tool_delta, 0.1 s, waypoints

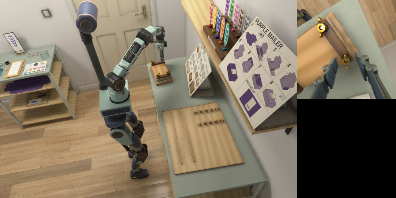R -32 1287 1662, 1 100 0, 9 0 100, 47. Base. Camera 1399, -9 73 67, 99 12 0

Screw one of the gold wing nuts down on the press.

R501500500499500415500 B500499500
